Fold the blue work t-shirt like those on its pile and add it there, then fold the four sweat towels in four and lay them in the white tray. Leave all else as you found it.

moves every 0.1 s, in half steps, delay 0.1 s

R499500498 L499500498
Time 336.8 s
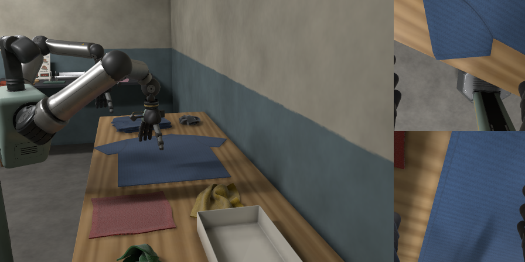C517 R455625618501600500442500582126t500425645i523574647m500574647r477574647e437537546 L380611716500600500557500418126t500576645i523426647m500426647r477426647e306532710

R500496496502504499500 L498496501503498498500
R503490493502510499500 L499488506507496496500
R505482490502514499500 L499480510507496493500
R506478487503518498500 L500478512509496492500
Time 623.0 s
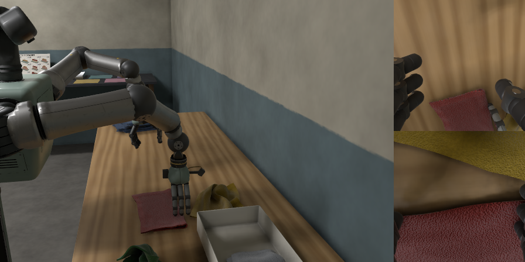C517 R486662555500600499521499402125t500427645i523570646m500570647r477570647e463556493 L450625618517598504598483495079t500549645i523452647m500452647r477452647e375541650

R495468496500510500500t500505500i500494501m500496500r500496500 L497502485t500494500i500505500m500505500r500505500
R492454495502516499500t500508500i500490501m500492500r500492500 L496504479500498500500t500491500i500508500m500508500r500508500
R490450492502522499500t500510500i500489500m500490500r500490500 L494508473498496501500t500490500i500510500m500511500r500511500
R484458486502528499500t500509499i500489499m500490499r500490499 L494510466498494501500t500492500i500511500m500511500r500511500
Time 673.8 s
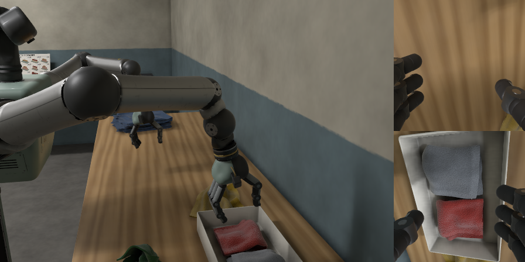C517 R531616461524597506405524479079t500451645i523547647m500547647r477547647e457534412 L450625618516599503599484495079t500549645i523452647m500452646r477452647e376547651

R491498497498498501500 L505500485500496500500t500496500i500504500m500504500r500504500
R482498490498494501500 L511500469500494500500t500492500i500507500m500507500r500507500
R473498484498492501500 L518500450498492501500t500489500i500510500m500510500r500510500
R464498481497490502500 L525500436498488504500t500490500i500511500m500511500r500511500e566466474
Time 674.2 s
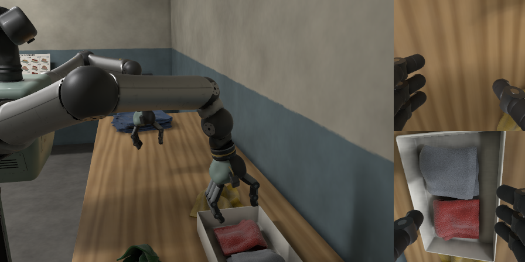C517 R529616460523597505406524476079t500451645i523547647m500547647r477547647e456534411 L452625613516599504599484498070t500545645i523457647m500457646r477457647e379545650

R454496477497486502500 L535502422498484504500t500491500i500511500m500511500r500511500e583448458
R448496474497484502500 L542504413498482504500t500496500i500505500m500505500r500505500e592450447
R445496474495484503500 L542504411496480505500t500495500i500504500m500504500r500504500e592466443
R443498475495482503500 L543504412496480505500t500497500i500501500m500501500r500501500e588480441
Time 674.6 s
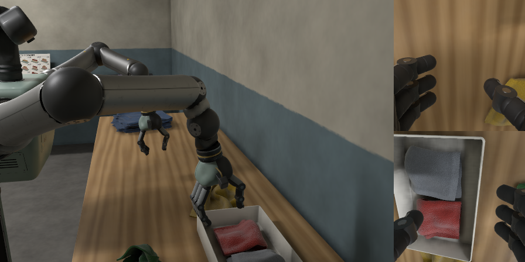C517 R519615455521598505408521466079t500451645i523547647m500547647r477547647e451533403 L461625596512599504599487510051t500536645i523467647m500467646r477467647e397536642

R443498478495482503500 L547508417497480502500t500493499i500504500m500504500r500504500e584488438
R442498476495484503500 L548508419497480502500t500498500i500501500m500501500r500501500e578494437
R443498478495484503500 L547510422495480503500t500495499i500503500m500503500r500503500e571500437
R443500478495482503500 L548512424495482503500t500501500i500499500m500499500r500499500
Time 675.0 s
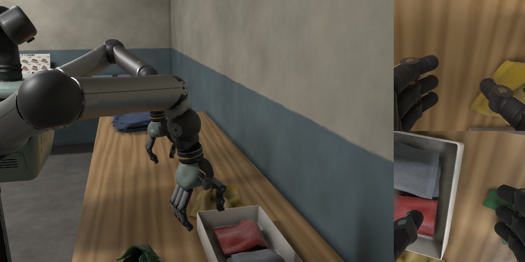C517 R507614450519598504413518454079t500451645i523547647m500547647r477547647e444533395 L471627577509600503596491526045t500532645i523469647m500469647r477469647e415533628

R444500479497482502500 L546512427498482504500
R444502479497482502500e468510469 L547514429498482504500i500499500m500499500r500499500
R444504479497482502500e467508471 L549524432498482504500
R442508480497482502500 L550536437498484504500
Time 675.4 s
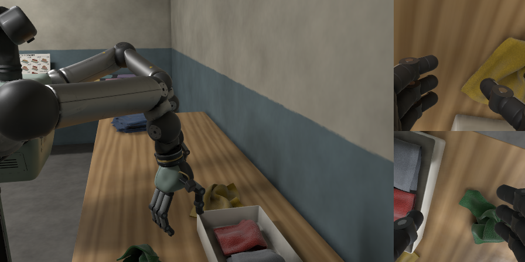C517 R494615445517599503420515441079t500451645i523547647m500548647r477547647e437536388 L482630561504600501592495539045t500532645i523469647m500469647r477469647e430535613

R441512483498484504500 L550550441498484504500
R443514485498484504500 L551558446498484504500
R451512487497484502500 L546556456497486502500
R457510489497488502500 L539550465498490501500
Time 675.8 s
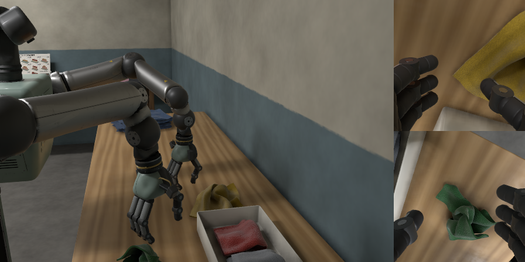C517 R482618441515599503428513432079t500451645i523547647m500548647r477547647e430541381 L493641548500600500586500550045t500532645i523469647m500469647r477469647e441543597

R467508493498492501500 L528540477498492501500
R476506496498494501500 L518528484498494501500
R487504499498496501500 L509514492
R494500502
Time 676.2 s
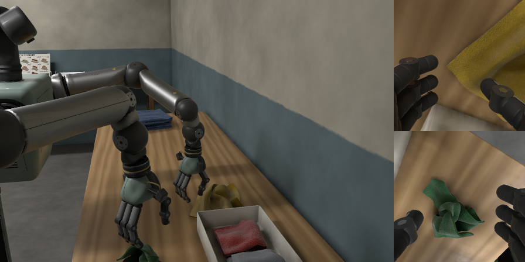C517 R476619439514599502433511427079t500451645i523547647m500548647r477547647e427544378 L499649542498600499583502555045t500532645i523469647m500469647r477469647e446551587

hold
hold
R498500501
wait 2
L497500502
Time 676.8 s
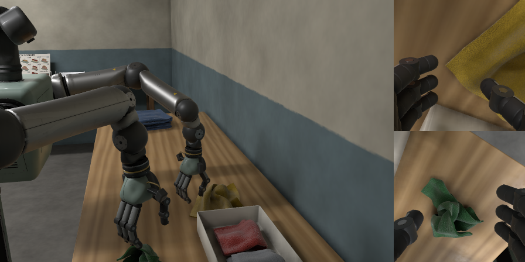C517 R476619439514599502433511427079t500451645i523547647m500548647r477547647e427544378 L499649542499600499583502555045t500532645i523469647m500469647r477469647e446551587

hold
hold
hold
L502508499
L507518496
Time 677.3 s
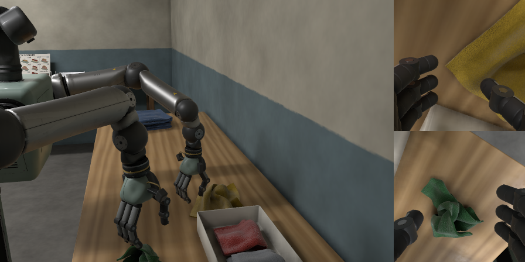C517 R476619439514599502433511427079t500451645i523547647m500548647r477547647e427544378 L499649542499600499583502555045t500532645i523469647m500469647r477469647e446551587

L510530493502498499500
L511536495
L506540498
L500540500
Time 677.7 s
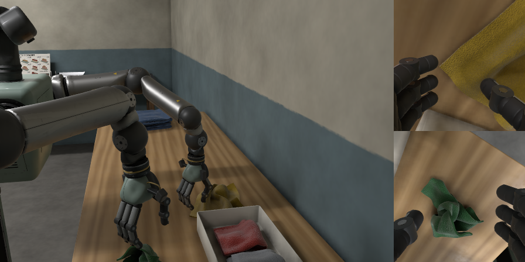C517 R476620439514599502433511427079t500451645i523547647m500548647r477547647e427544378 L501656541499600500583501556045t500532645i523469647m500469647r477469647e447555584

L498534501e503514493
L498524501
R497500502 L498510501
L498504501
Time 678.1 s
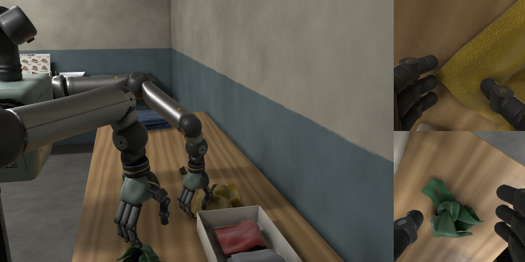C517 R476619439514599502433511427079t500451645i523547647m500548647r477547647e427544378 L502663541499600499583501556045t500532645i523469647m500469647r477469647e448559582

hold
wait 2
L497502499
L498504501
L498506501
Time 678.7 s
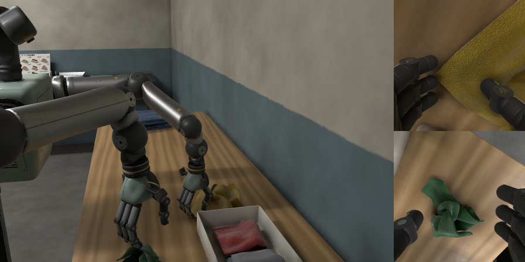C517 R476619439514599502433511427079t500451645i523547647m500548647r477547647e427544378 L502663541499600499583501556045t500532645i523469647m500469647r477469647e448559582

L497506502
L496506500
L498506501
L498506501
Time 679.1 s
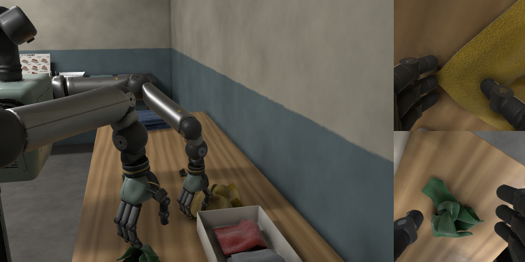C517 R476619439514599502433511427079t500451645i523547647m500548647r477547647e427544378 L502665541499600499583501556046t500532645i523469647m500469647r477469647e448560582

L498508501
hold
hold
Lt500501501
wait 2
L498506501500500500500
Lt500494499i500503499m500503500r500503499
L499506503t500489497i500506499m500506499r500506499
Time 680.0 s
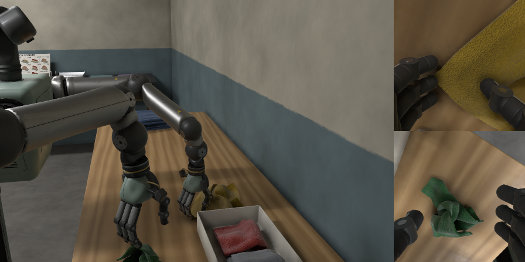C517 R476619439514599502433511427079t500451645i523547647m500548647r477547647e427544378 L502665541499600500583501556045t500532645i523469647m500469646r477469647e448561581

Lt500484496i500509499m500508499r500509499
L499504503t500486497i500508499m500508499r500508499
L499504503t500489498i500507499m500508499r500507499
L499504503t500492498i500506499m500507499r500506499
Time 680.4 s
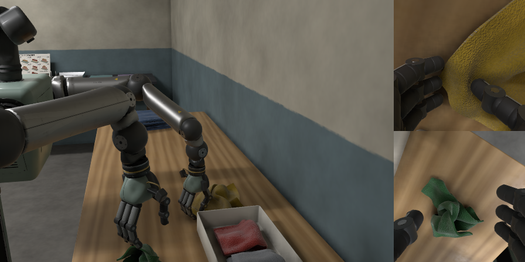C517 R476619439514599502433511427079t500451645i523547647m500548647r477547647e427544378 L502665541499600500583501556027t500519642i523477646m500475645r477477646e448561581

L502504503t500494499i500506499m500506500r500506499
Lt500495499i500506499m500506500r500505499
L499504503t500497500i500504500r500504500
L499506503t500496500i500504500m500505500r500504500
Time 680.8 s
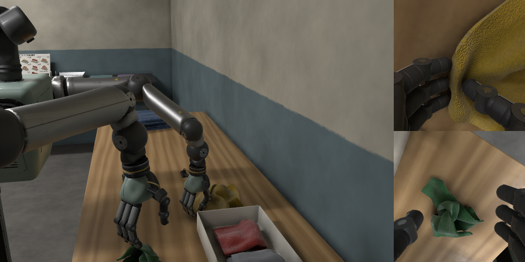C517 R476619439514599502433511427079t500451645i523547647m500548647r477547647e427544378 L503665542499600500583501556012t500512640i523484645m500482644r477483644e448561581

L502506503
Lt500496499i500504499m500504500r500504499
L500504504t500497500i500503500r500503500
L500506504t500496499i500503500m500504500r500503500
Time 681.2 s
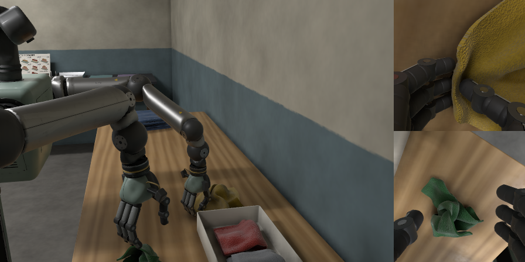C517 R476619439514599502433511427079t500451645i523547647m500548647r477547647e427544378 L503666542499600500583501556005t500509641i523487644m500486644r477487644e448561580

L500506504t500495499i500503500m500505500r500503500
L503506505
L503506505t500495498i500503499m500506499r500503499
L502506506t500494498i500503499m500507499r500503499
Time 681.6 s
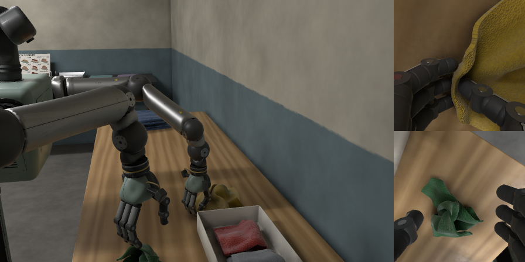C517 R476619439514599502433511427079t500451645i523547647m500548647r477547647e427544378 L503665542499600499583501556004t500508641i523490645m500485645r477490645e448561580

L500506504
hold
Li500503500r500503500
L499504503
Li500503499r500503499
Lt500493498i500503499m500508499r500503499
Lt500493497
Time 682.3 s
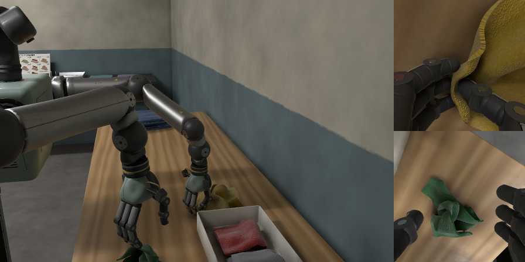C517 R476619439514599502433511427079t500451645i523547647m500548647r477547647e427544378 L504665542499600499583501556004t500507642i523492645m500485646r477492645e448561580

L499506503i500503499m500509498r500503499
R499500503t500504500i500497500m500497500r500498500 L499502503t500492497
R499500506500498500500t500508500i500493500m500493500r500494500 L499494506501500497500i500503499
R498498508501496497500t500511500i500490500m500490500r500491500 L499482506r500503499
R498498511500494496500t500510500i500489500m500489500r500489500e499490503 L499468506502502496500t500492496i500503499m500510497
R499496513500494496500t500504500i500495500m500495500r500495500 L499456506501504494500i500504499r500504499
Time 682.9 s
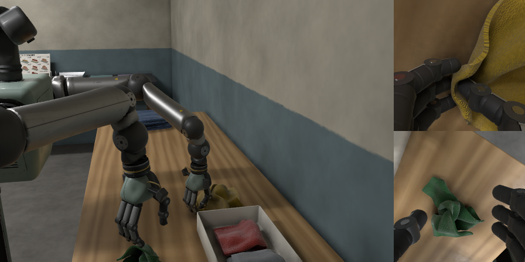C517 R476619440514599503434511426067t500457645i523542647m500542647r477542647e427544378 L504663543500600500583500556004t500507642i523492645m500485646r477492645e448560581

R499496517501494494500t500504500i500495500m500495500r500495500 L500446507501502494500m500510497
R500498522501492494500t500501500i500499500m500499500r500499500 L499444510501502494500t500491496
R500498519500490493500t500506499i500497499m500497499r500497499 L498442508501504494500
R500498519500492493500t500501500i500498500m500498500 L500442512503506493500m500510497
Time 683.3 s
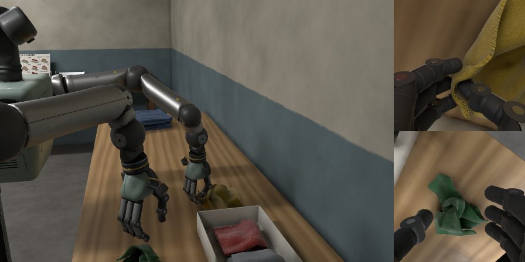C517 R477619444518598504438514423055t500462645i523535647m500535647r477536647e428542379 L504653544504600501584496554004t500507643i523494645m500486647r477493645e446552585

R499498520501492494500t500502500i500499500m500499500 L500442512503508493500
R499498520501490494500t500508499i500496500m500496500r500496500 L501442513503510493500i500503499
R500498519501490494500t500501500i500499500m500499500r500499500 L504442517505510492500
R500496519501492494500 L504442517505510492500m500510497r500504499
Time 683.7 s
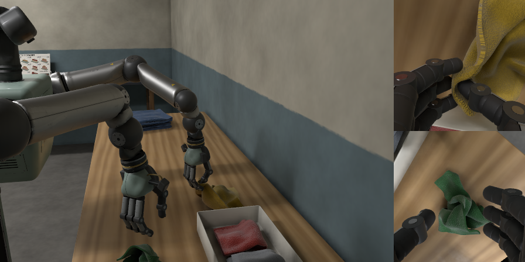C517 R477618448522597505445517419050t500465645i523533647m500533647r477533646e429541380 L505640547509600503587491549003t500507643i523494645m500486647r477493645e444544589

R498496518500492493500t500498500i500501500m500501500 L504442517502512492500e483458514
R498498518500492493500 L505444518502512492500
R500498519501492494500 L503444519505510492500t500490496m500510497
R500498519501492494500 L502444518505510492500i500502499
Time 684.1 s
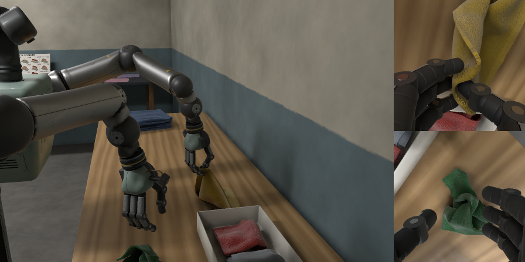C517 R478618452526596507451520415049t500466645i523532647m500533647r477533646e430540381 L507627551516599504590484541003t500507643i523495644m500487647r477494645e440535593

R500498519500492493500 L501444516505510492500t500490495
R499498520500492493500 L498444516503510493500t500490495i500503499m500511496
R499498520500490496500 L495444515502510492500r500504499
R500496519500490496500 L492442513505512492500
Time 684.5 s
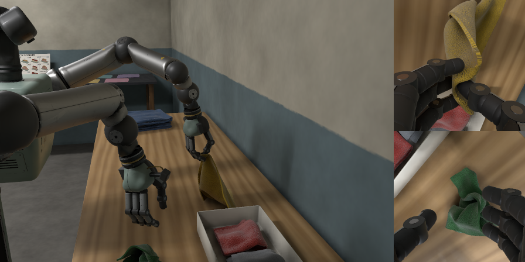C517 R478617456530595509457522412049t500466645i523533647m500533647r477533646e431539382 L507615554522597506591477533003t500507643i523496644m500486647r477494645e435528596

R500496519501492494500 L490442511506514494500
R499498517501492494500 L489438509507514493500t500489495
R499498517500492493500e505492504 L488436510507514493500
R500498519500492493500e505490504 L485436510507516493500
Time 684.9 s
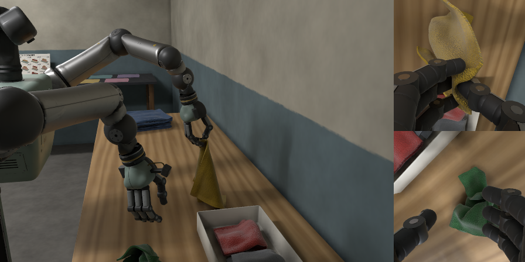C517 R479617460533594511464523410049t500466645i523533647m500533647r477533646e433538384 L506602557528596507593471523002t500507643i523497644m500487647r477495645e430521599

R500496519501490494500e504492507 L482436509507516493500m500512496
R500496519501490494500 L482436509507516493500r500504498e461454502
R500498519500492493500 L482438509506514494500e455448496
R499498520500492493500 L479442509506514494500e457456499
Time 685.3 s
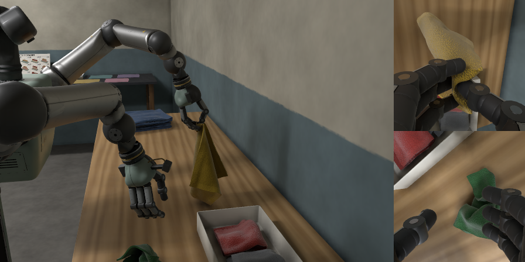C517 R479616464536592514471525408049t500466645i523533647m500533647r477533646e434536385 L503588559534594509593465510002t500507643i523497644m500486647r477495645e422512601

R498498518501492494500 L478448510507516493500i500502500
R499498517501492494500 L478454510508516495500
R500498519501492494500 L479460509508516495500
R500498519501490494500 L479466509508516497500
